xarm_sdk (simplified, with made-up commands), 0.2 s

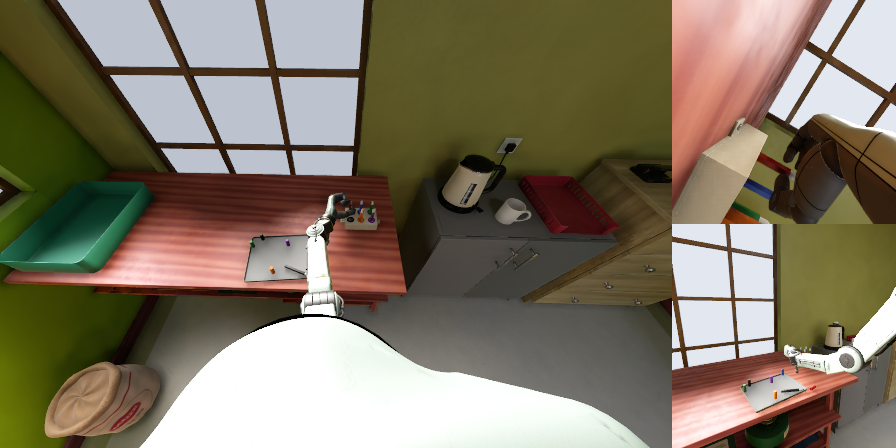R 759 -313 892, 14 -98 -12, 99 13 4, 10, tips 22 36 129, 24 77 131, 8 52 89, -13 49 79. Camera 102 -23 1650, 59 -19 -79, -30 -95 0
arm.set_servo_cartesian([759.5, -313.0, 892.2, 161.0, 82.6, 78.7])
arm.set_gripper_position(74)
arm.move_thumb(22.2, 35.6, 128.7)
arm.move_index(23.8, 77.1, 130.5)
arm.move_middle(8.0, 52.2, 89.1)
arm.move_ring(-13.4, 48.6, 79.0)

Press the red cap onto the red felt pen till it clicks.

arm.set_servo_cartesian([759.2, -310.9, 893.1, 161.0, 82.6, 78.7])
arm.set_gripper_position(76)
arm.move_thumb(22.3, 35.2, 128.6)
arm.move_index(23.8, 77.2, 130.9)
arm.move_middle(8.0, 52.2, 89.5)
arm.move_ring(-13.4, 48.6, 80.0)
